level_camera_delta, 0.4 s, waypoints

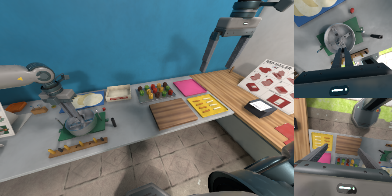R 301 182 407, 0 100 0, -96 0 -28, 128. L -419 443 355, 0 100 0, 100 0 2, 12. Base. Camera 600, 0 67 75, 100 0 0

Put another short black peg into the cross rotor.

R500500500 L500533499500500500488 B500500500
